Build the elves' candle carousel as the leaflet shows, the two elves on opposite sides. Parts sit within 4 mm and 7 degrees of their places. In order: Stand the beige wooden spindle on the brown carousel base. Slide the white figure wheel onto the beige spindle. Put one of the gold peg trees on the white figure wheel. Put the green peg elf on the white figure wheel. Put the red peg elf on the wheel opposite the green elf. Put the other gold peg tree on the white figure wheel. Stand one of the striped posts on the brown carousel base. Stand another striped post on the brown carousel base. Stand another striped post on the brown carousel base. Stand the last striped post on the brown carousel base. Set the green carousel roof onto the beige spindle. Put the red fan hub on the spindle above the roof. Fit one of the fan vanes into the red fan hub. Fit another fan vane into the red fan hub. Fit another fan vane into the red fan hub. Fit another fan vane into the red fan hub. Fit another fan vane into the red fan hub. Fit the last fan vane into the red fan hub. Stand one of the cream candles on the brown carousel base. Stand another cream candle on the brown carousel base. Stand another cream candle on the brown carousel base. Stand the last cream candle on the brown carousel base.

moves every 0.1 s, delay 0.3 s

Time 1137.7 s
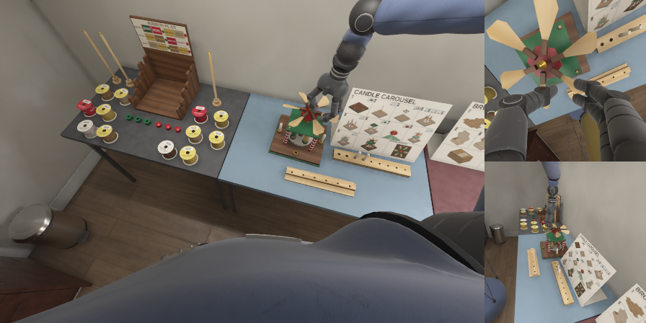C561 R583661394496600497568500427026t500475677i515524678m485524678e663533333

R549514487495503503500t500499500i500499500m500499500
R548516488495503503500t500499500
R547518489495504504500
R547520488495504504500
R546522488496503503500e506507489
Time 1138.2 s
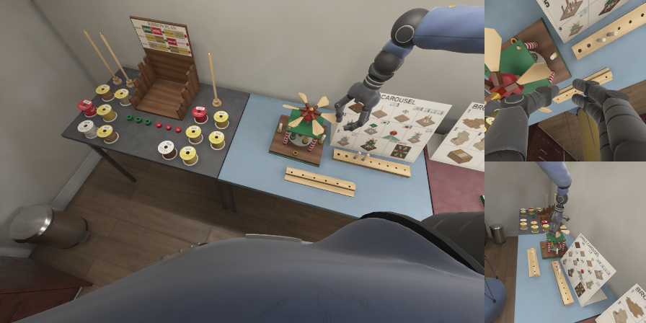C561 R610668387488599489564499423023t500477677i515522678m485523678e676540315

R544524489496503503500
R542528490496503502500
R539532489496502502500
R534536491497502502500
R528539493497502502500
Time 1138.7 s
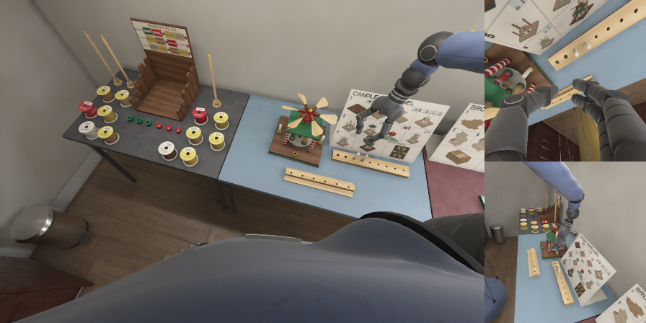C561 R633681382480596482560497420023t500476677i515522678m485523678e681547306

R517533495
R507524497499501500500e494517511
R500512498
hold
hold
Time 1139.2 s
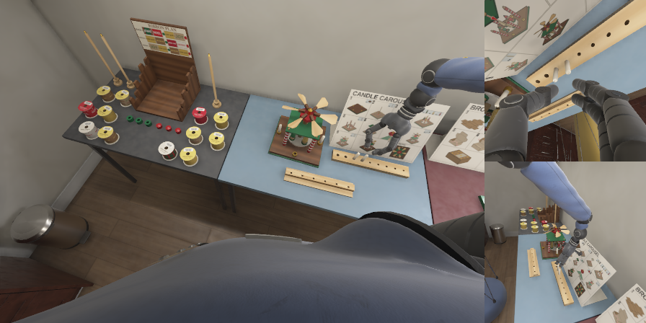C561 R652702377474593475557494418023t500476677i515522678m485523678e679554310

hold
R500504499
R500510499e496512508
R499517499e495519508
R500522498
